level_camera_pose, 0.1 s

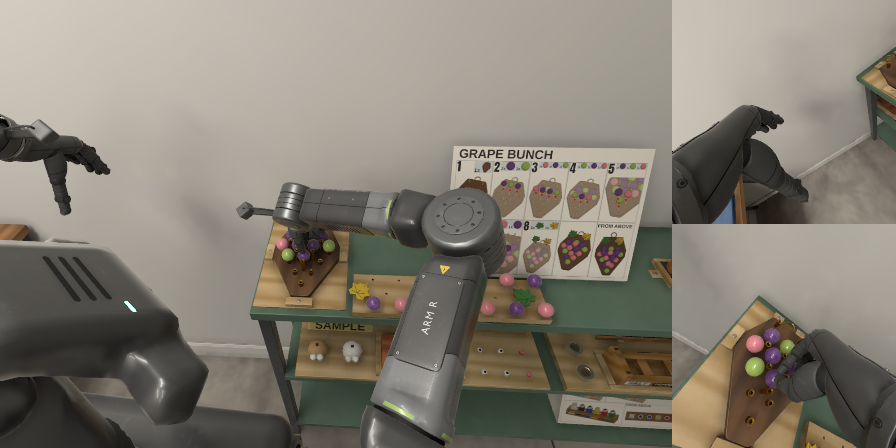R -92 642 588, -1 100 -9, 6 9 99, 0, tips 15 40 123, 17 53 124, 7 44 71, -10 41 63, -21 39 57. L -479 424 547, 0 100 0, -11 0 -99, 96, tips 15 12 123, 21 -106 124, 4 -106 125, -13 -107 122, -28 -104 102. Base. Camera 714, -2 70 72, 100 2 0
R477661397499600491506509599000t500500500i500500500m500500500r500500500l500500500 L380606387500600500489500401096t500500500i500500500m500500500r500500500l500500500 B500500500

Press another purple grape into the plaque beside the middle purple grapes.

R477664396500599490506510599000t500502499i500499500m500500497r500500497l500500499
